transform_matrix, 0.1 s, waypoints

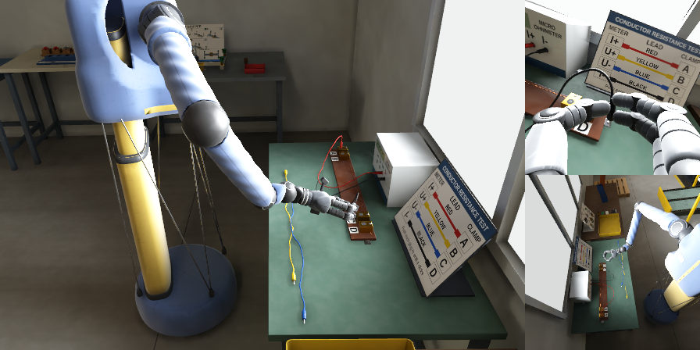R 660 -626 142, 93 -12 -36, -3 -97 25, 3, tips 0 -15 160, 15 9 160, -15 12 161. Base. Camera 101 -1806 1066, 16 84 -52, 98 -21 -3
matrix: 0.376 -0.030 0.926 0.660 0.217 -0.969 -0.119 -0.626 0.901 0.246 -0.357 0.142; gripper: 0.003; thumb: 0.000 -0.015 0.160; index: 0.015 0.009 0.160; middle: -0.015 0.012 0.161
base: 0.000 0.000 0.000

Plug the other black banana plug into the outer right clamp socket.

matrix: 0.160 -0.111 0.981 0.705 0.027 -0.993 -0.116 -0.598 0.987 0.046 -0.156 0.122; gripper: 0.000; thumb: 0.000 -0.002 0.152; index: 0.015 -0.001 0.154; middle: -0.015 0.000 0.155
